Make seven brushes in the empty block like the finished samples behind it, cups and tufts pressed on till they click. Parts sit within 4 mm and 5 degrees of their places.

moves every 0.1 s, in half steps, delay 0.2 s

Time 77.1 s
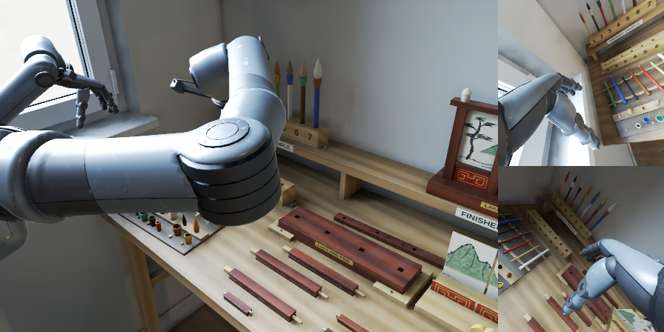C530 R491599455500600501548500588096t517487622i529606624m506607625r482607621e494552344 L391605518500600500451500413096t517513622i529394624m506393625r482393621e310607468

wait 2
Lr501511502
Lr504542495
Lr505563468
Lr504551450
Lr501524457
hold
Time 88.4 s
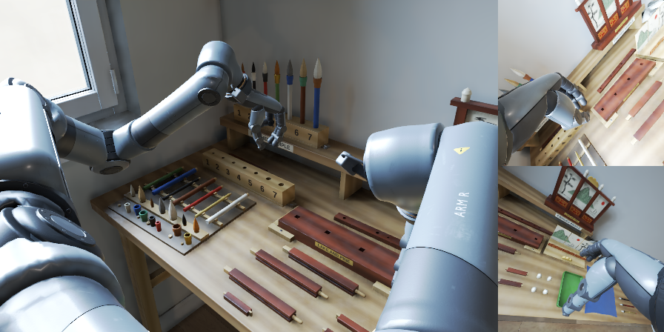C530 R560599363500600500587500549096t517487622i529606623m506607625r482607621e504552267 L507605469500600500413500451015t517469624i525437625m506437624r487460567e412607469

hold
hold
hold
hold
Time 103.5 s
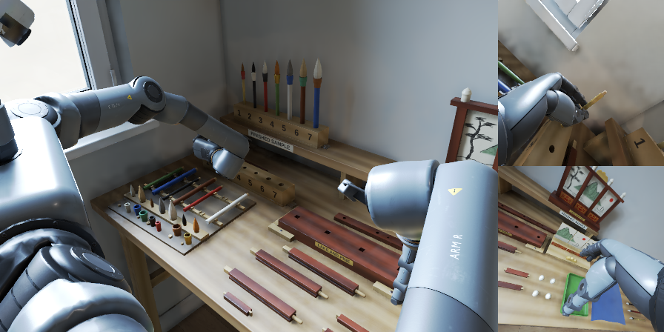C530 R560612363500600501587500550096t517487622i529606623m506607625r482607621e505564268 L460649567517510598598501483004t517463624i524443625m506443624r486457556e435582479

L498516499t501496499i500502499m500502499
L499508502t500501500i500499500m500499500
Lt500501500i500498500m500498500
Lt500501500i500498500m500498500
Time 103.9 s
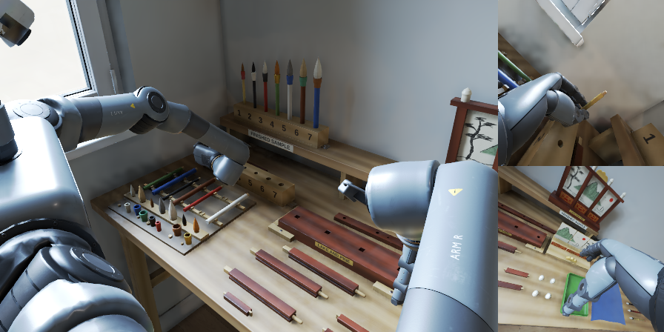C530 R560612363500600501587500550096t517487622i529606623m506607625r482607621e505564268 L460652567517509598598501482006t517464624i524442625m506442624r486457556e436586478

Lt500502500i500497500m500497500
Lt500503499i500497500m500497500
Lm500498500
Lt500502500r500501505
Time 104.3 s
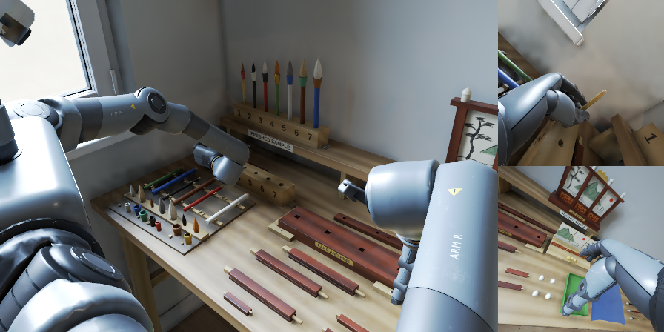C530 R560612363500600500587500550096t517487622i529606623m506607625r482607621e505564268 L460653567517510598598501482011t517467624i525439625m506439624r486457556e435586478

hold
Lr500501505
Lr500501505
L501498496498500499500r500501505
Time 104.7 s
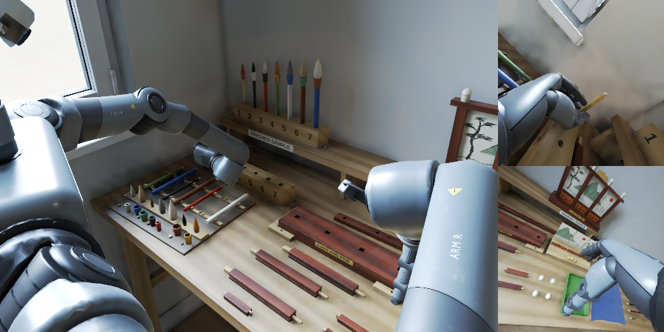C530 R560612363500600500587500550096t517487622i529606623m506607625r482607621e505564268 L460653567517510598598501482014t517469624i525438625m506438624r487458561e435586478

L499494480492500502500r500501504
L493490464483500503500t500501500i500498500m500498500
L489486452475502505500
L486488448470506509500
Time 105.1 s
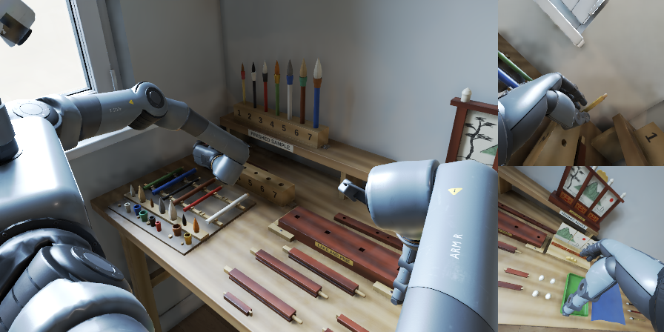C530 R560612363500600500587500550096t517487622i529606623m506607625r482607621e505564268 L459652563517516597598501482015t517469624i525438625m506438624r487459566e433580480

L484494459468508512500
L483500472468510515500
L484504477468510515500
L484506477468512515500
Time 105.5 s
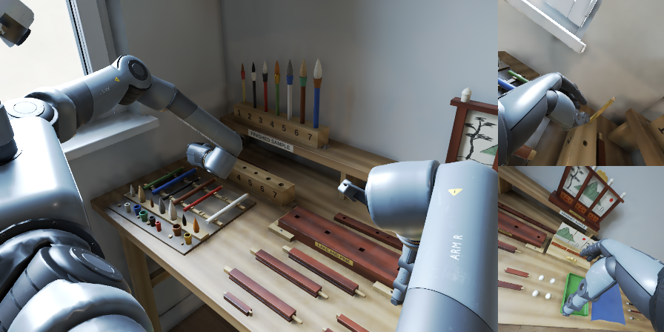C530 R560612363500600501587500550096t517487622i529606623m506607625r482607621e505564268 L456651554520539590597504477017t517470624i525436625m506436624r487460566e425567484

L484504477468512515500
L485502478468512515500e451478509
L484504480468512515500
L484504480470512514500
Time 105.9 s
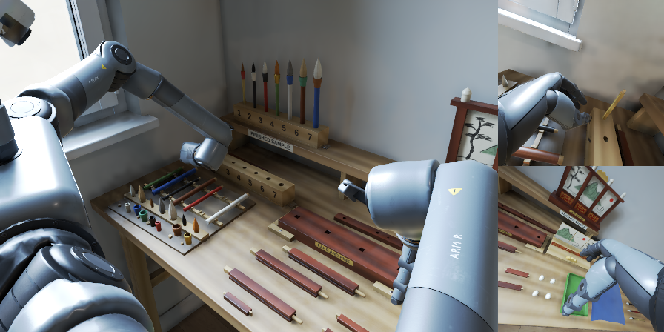C530 R560612363500600501587500550096t517487622i529606623m506607625r482607621e505565268 L452653549520562576594509468017t517470624i525436625m506436624r487460566e416560486

L484504480470512514500
L484506480468512515500
L486506481468512515500
L486506481468512515500
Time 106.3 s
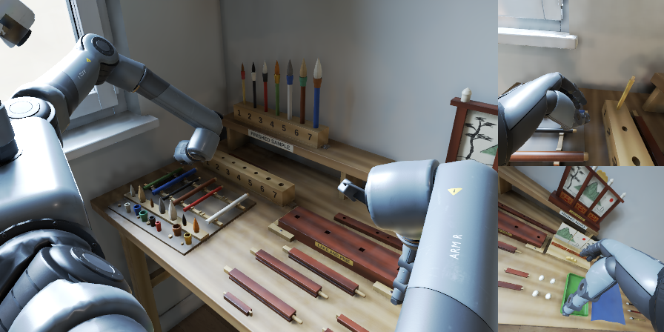C530 R560612363500600500587500550096t517487622i529606623m506607625r482607621e505565268 L449655544518580557590510458017t517470624i525436625m506436624r487460566e408557486

L486506481468512515500
L486506481470510514500
L486506481470510514500
L486506481468512515500
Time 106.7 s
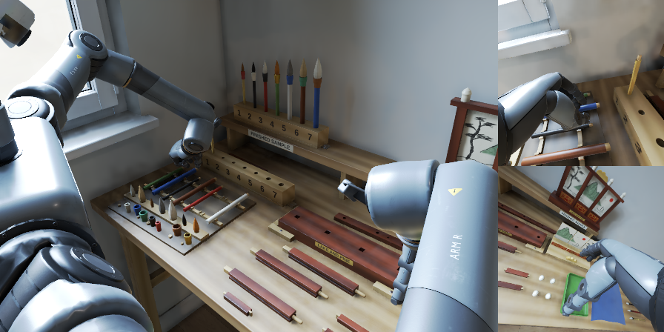C530 R560612363500600501587500550096t517487622i529606623m506607625r482607621e505565268 L445657538511593535585509449017t517470624i525436625m506436624r487460566e403555486

L486506481468512515500
L486508481470512514500
L486508481470512514500
L485508483471512515500
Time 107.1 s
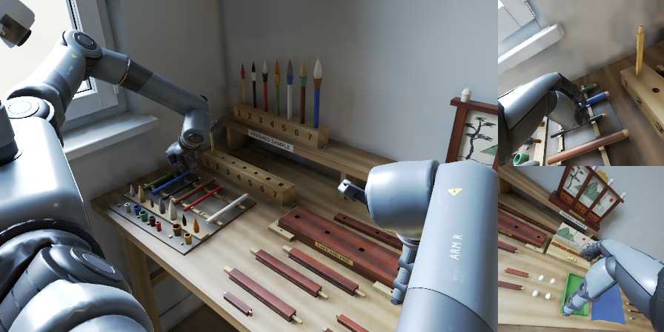C530 R560612363500600501587500550096t517487622i529606623m506607625r482607621e505565268 L442659533503599511580505440017t517470624i525436625m506436624r487460566e400555486

L487508487478510512500
L493506488483506508500
L497502493491502503500
hold
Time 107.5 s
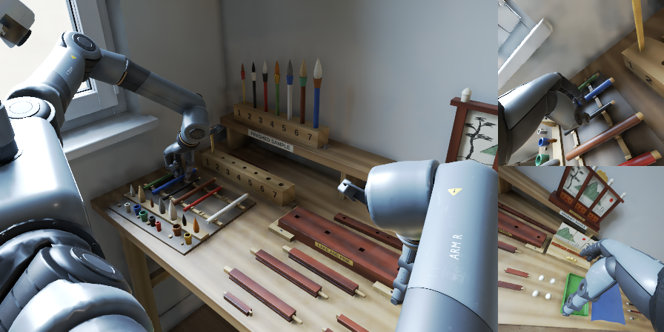C530 R560612363500600501587500550096t517487622i529606623m506607625r482607621e505565268 L439661529494600493576500435017t517470624i525436625m506436624r487460566e400556487

hold
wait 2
L498520499499500502500
L499540497
L499544497
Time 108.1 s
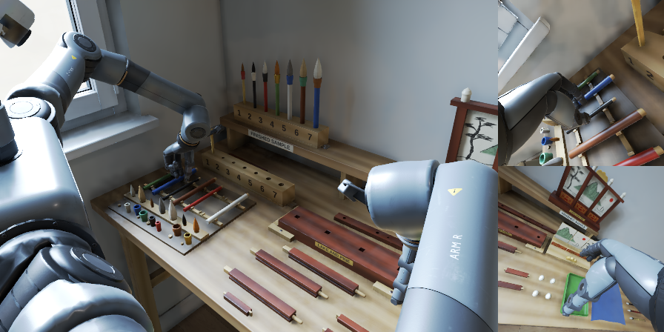C530 R560612363500600501587500550096t517487622i529606623m506607625r482607621e505565268 L439661529494600492576500435017t517470624i525436625m506436624r487460566e400556487

L500534500t500496500i500503500m500503500
L500520500t500494500i500505500m500505500
L500508500t500494500i500505500m500505500
Lt500494500i499505500m500505500
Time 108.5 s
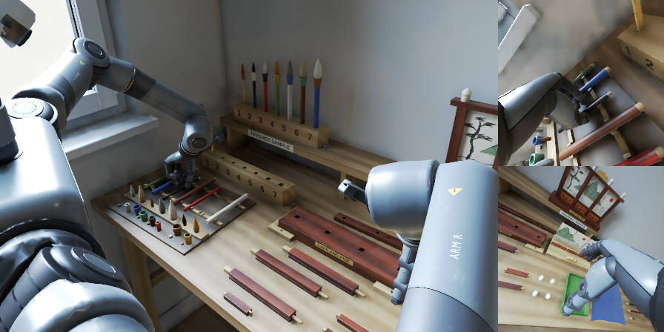C530 R560612363500600500587500550096t517487622i529606623m506607625r482607621e505565268 L438670529493599492576500435014t517468624i525437625m506438625r487460566e404560487

Lt500500499i499505500m500505500
Lt500497499i500501500m500501500
Lt501491497i500503498m500502498r500500499
Lt501485496i500504498m500503498r500500497
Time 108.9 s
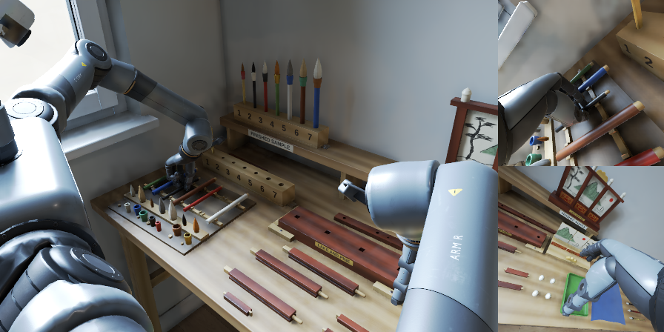C530 R560612363500600501587500550096t517487622i529606623m506607625r482607621e505565268 L439670529493599492576500435007t517466624i524442625m506443625r487460566e404560487

Lt502484495i500506498m500505497
Lm500506497r500500497
Lr500500497
L499496502r500500497
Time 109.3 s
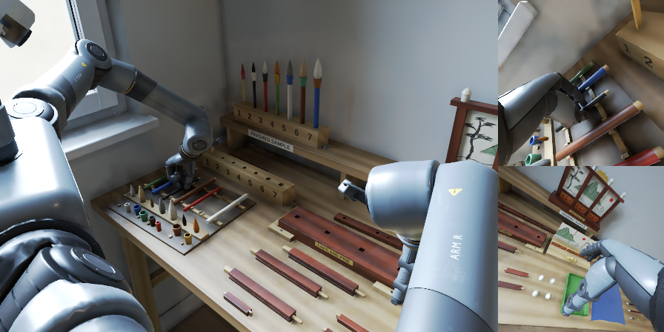C530 R560612363500600501587500550096t517487622i529606623m506607625r482607621e505565268 L439670529493599492576500435005t517464624i525442625m506442624r487460564e404560487

L499476502r500500497
L502454504504500501500e486472496
L515446510515498495500i499507497r500499497e489470495
L527448518526496493500e501476496
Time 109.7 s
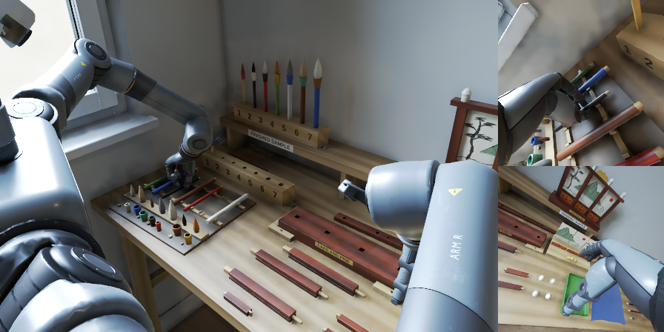C530 R560612363500600500587500550096t517487622i529606623m506607625r482607621e505565268 L439667529493599492576500435005t517463624i525442625m506442624r487459560e402557487

L535460523532496492500
L538470525534498491500t502487496r500499499
L536474526534496491500
L534474525534496491500
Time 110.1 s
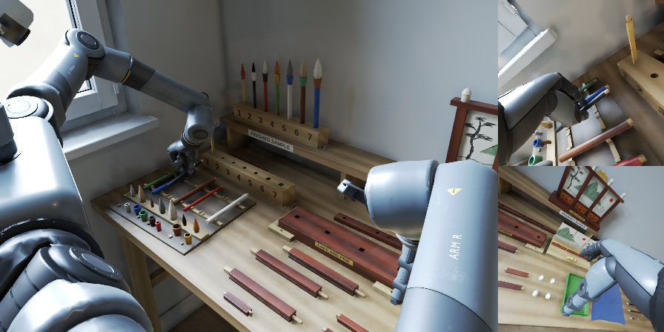C530 R560612363500600501587500550096t517487622i529606623m506607625r482607621e505564268 L445657534498599512577509437005t517463624i525442624m506442624r487458558e404554486

L537474524536496493500
L534476525536496493500
L534478525534496491500
L536478526534496491500
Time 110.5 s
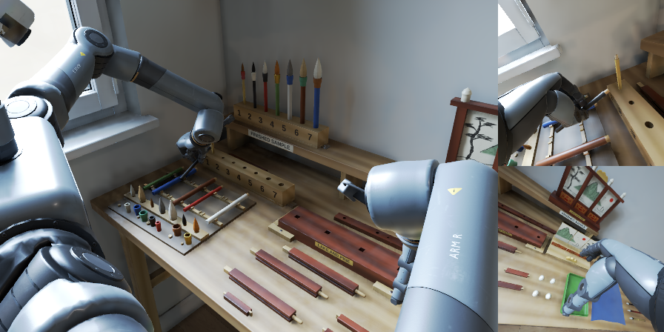C530 R560612363500600500587500550096t517487622i529606623m506607625r482607621e505564268 L453651541504592538579520443005t517464624i525442624m506442624r487458557e411554486

L535476527534496491500
L535476527536496493500
L536476526536496493500
L536478526534496491500
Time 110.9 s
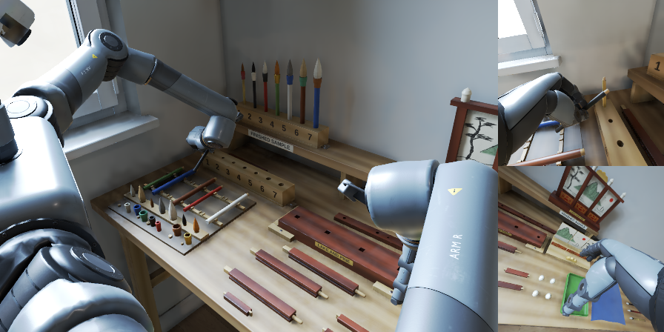C530 R560612363500600500587500550096t517487622i529606623m506607625r482607621e505564268 L461645547508579561582529451005t517464624i525442624m506442624r487458557e419556484

L535478527534496491500
L535478527534496491500
L538480530535496490500
L540488534534498491500
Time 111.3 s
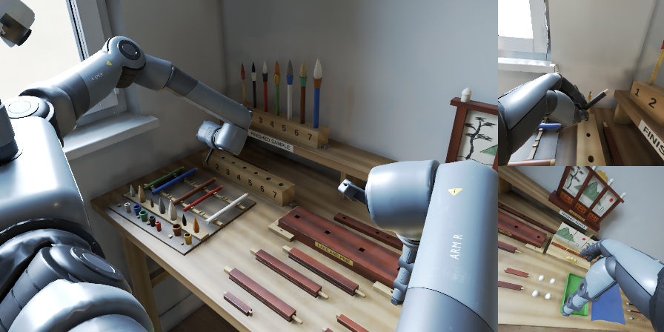C530 R560612363500600500587500550096t517487622i529606623m506607625r482607621e505564268 L469639554511560579585536461005t517464624i525442624m506442624r487458557e429561482

L537502534522498495500
L531514530511500498500
L516512515
L505506503500500500500
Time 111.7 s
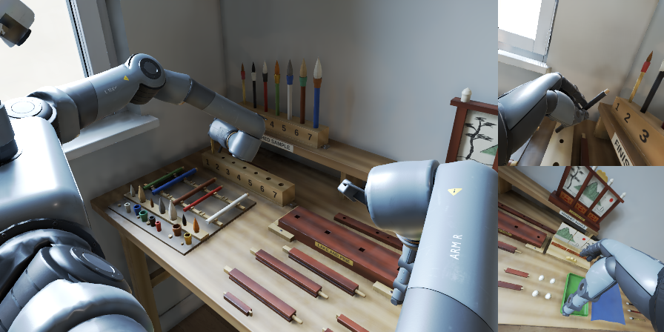C530 R560612363500600500587500550096t517487622i529606623m506607625r482607621e505564268 L478637561512542590588538470005t517464624i525442624m506442624r487458557e439572478

hold
L498500499
hold
hold
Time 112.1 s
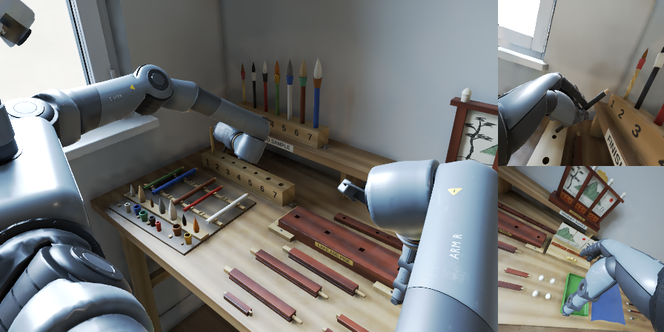C530 R560612363500600501587500550096t517487622i529606623m506607625r482607621e505564268 L479638563513541590588538471005t517464624i525442624m506442624r487458557e440573477

hold
hold
L496512499
L493524500502502501500
L496526499
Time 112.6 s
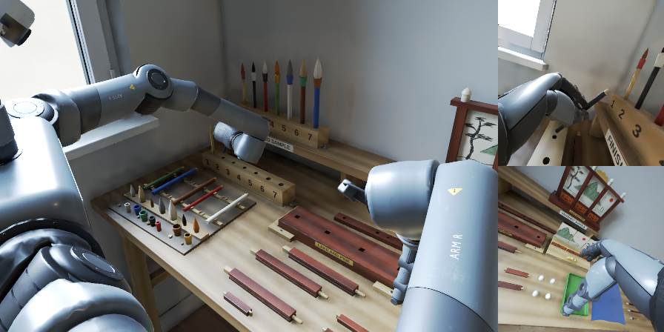C530 R560612363500600501587500550096t517487622i529606623m506607625r482607621e505564268 L479639563513541590588538470005t517464624i525442624m506442624r487458557e440574477

L497518501501500498500
L497510498505498492500
L493502496508500484500
L486496493511500476500
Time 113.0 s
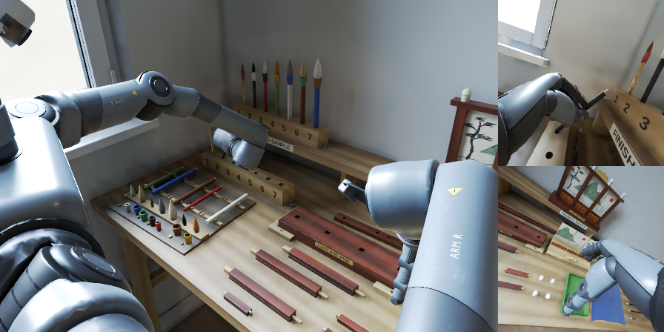C530 R560612363500600500587500550096t517487622i529606623m506607625r482607621e505564268 L478644562514539591588537471005t517464624i525442624m506442624r487458557e440577476

L478494490513498470500
L474496488514498468500
L474498488516500468500
L475500491515500469500
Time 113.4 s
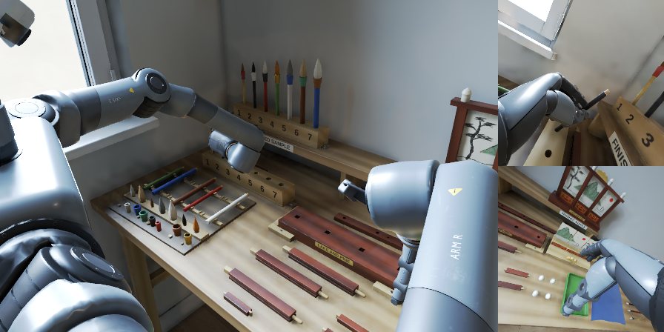C530 R560612363500600501587500550096t517487622i529606623m506607625r482607621e505564268 L474642560521527594594521474005t517464624i525442624m506442624r487458557e437575479

L476502489514498471500
L481504492510498478500
L487506494507498486500
hold
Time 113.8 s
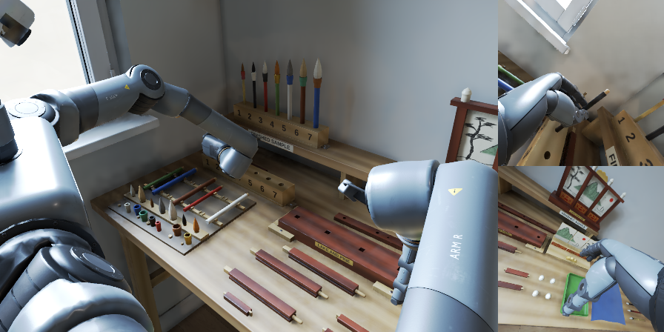C530 R560612363500600501587500550096t517487622i529606623m506607625r482607621e505564268 L469642558525512596597503475005t517464624i525442624m506442624r487458557e434574480

L498500499
hold
hold
L500512500
L500526500
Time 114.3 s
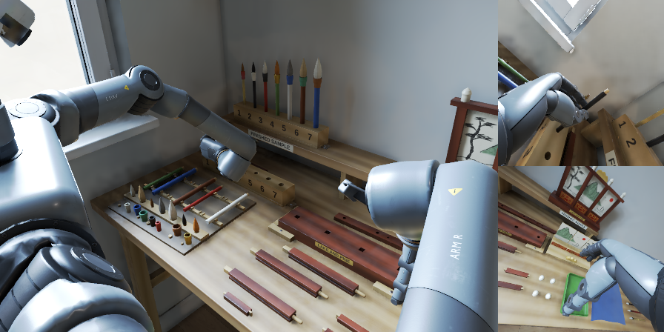C530 R560612363500600501587500550096t517487622i529606623m506607625r482607621e505564268 L469642558525510596597501475005t517464624i525442624m506442624r487458557e434574480

L500534500
L500532500
L497532501
L496530502t501490497i500505499m500504499
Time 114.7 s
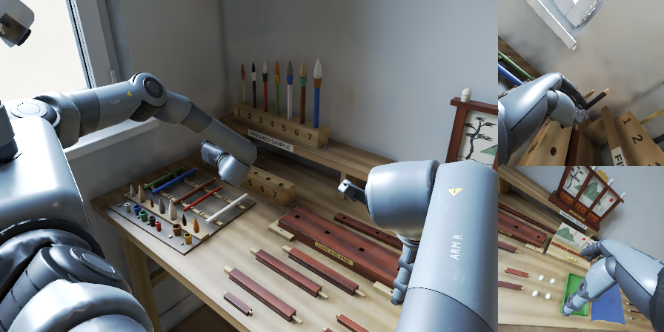C530 R560612363500600501587500550096t517487622i529606623m506607625r482607621e505564268 L469648558525509596597501475005t517464624i524442624m506442624r487458557e436580479

L496520502t500496499i500502499m500501499
L498510503t500501500i500499500m500499500
Li500498500m500498500
Lt500501500i500497500m500498500
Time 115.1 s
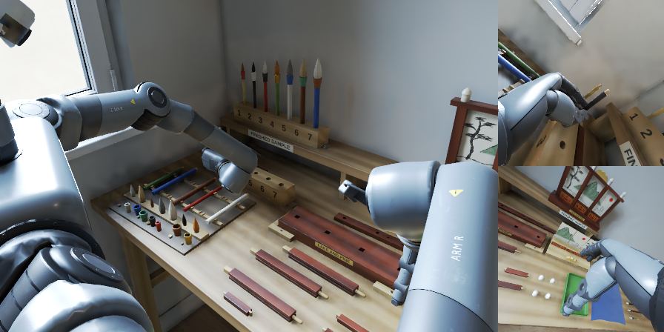C530 R560612363500600501587500550096t517487622i529606623m506607625r482607621e505564268 L469652558525509596597501475007t517465624i525442624m506442624r487458557e437584478

Lt500501500i500497500m500497500
Lt500502499
hold
Lt501502499
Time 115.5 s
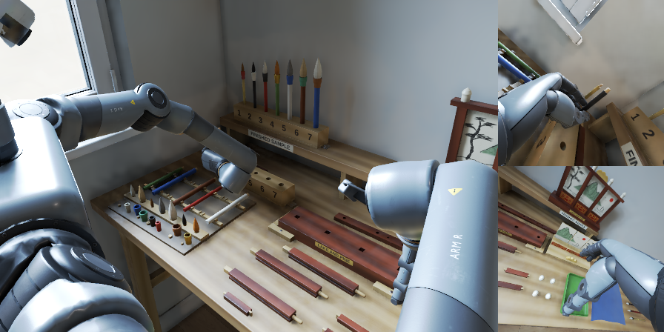C530 R560612363500600500587500550096t517487622i529606623m506607625r482607621e505564268 L469653558525510596597501475013t517468624i525439624m506439624r487458557e437584478

L499498497498500499500t500501500
L496494481492500502500r500500501
L491488463485502505500t500502500i500498500m500498500r500501504
L487486451476504508500r500501505
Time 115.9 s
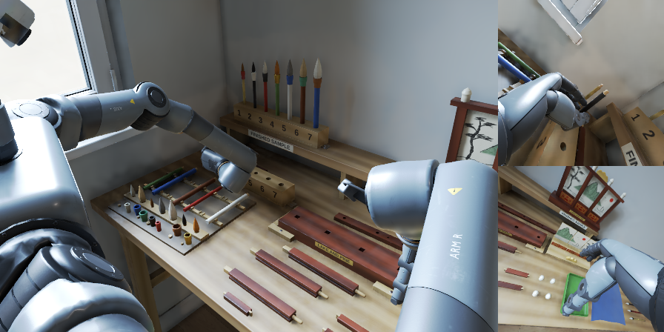C530 R560612364500600500587500550096t517487622i529606623m506607625r482607621e505564268 L468652557524512596597501475015t517469623i525438624m506438624r487458557e436582479

L485488447469504511500t500501500r500501505
L489494455467506514500r500501505
L493502464468508515500r500501504
L494504470470510516500m500499500e480460506
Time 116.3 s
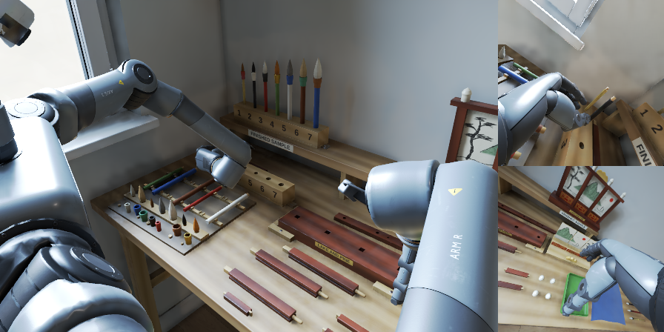C530 R560612363500600501587500550096t517487622i529606623m506607625r482607621e505564268 L465651546526534590596503472018t517471623i525436624m506436624r487459563e428569483

L494504472470510516500r500500502e478464505
L494504472470510516500r500500501
L493504471468510515500
L493502474468510515500
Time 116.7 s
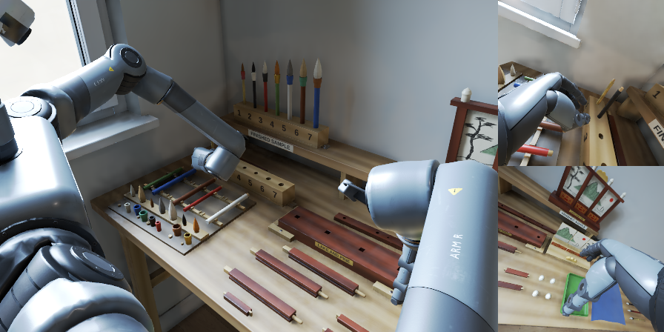C530 R560612363500600500587500550096t517487622i529606623m506607625r482607621e505565268 L464653539526557578593507464018t517471623i525436624m506436624r487460567e423562484

L493504474470510516500
L493504474470510516500
L493504474468510515500
L495504475468510515500
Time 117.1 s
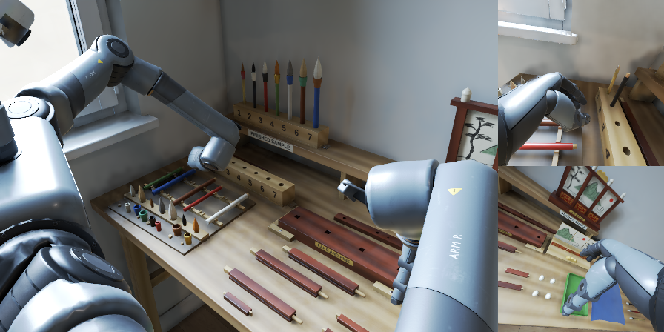C530 R560612363500600501587500550096t517487622i529606623m506607625r482607621e505565268 L462655533522576561589509456018t517471623i525436624m506436624r487460567e417557485

L495506475470510516500
L493506474470510516500
L493506474468510515500
L495506475468510515500
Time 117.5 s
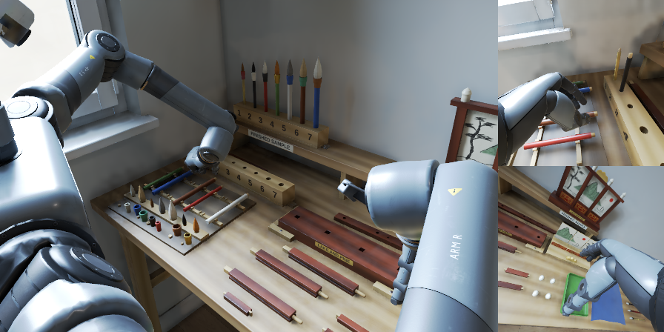C530 R560612363500600501587500550096t517487622i529606623m506607625r482607621e505565268 L460657526515590540585508448018t517471623i525436624m506436624r487460567e413555486

L495506475470510516500
L495506475470510516500
L495508475470510516500
L494508477470510516500
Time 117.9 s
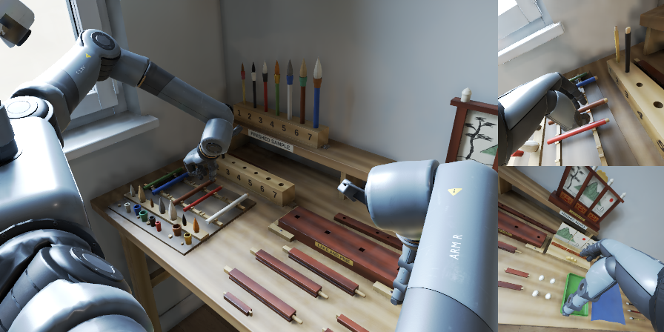C530 R560612363500600501587500550096t517487622i529606623m506607625r482607621e505565268 L459658520506598517581505441018t517471623i525436624m506436624r487460567e411555486

L494508477471510515500
L496506481476508511500
L497504486483504508500
L498502492492502504500
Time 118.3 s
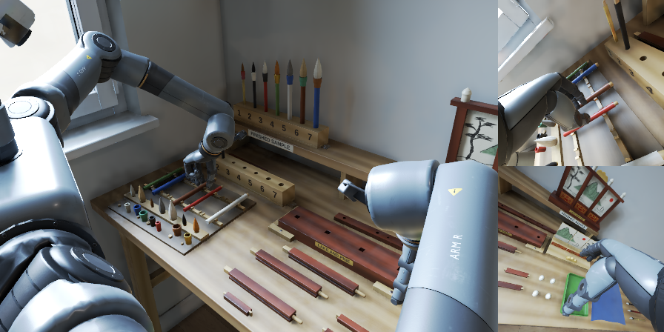C530 R560612363500600501587500550096t517487622i529606623m506607625r482607621e505565268 L457660514495600496576501435018t517471623i525436624m506436624r487460567e412556486

L499502497
hold
hold
hold
L501522503
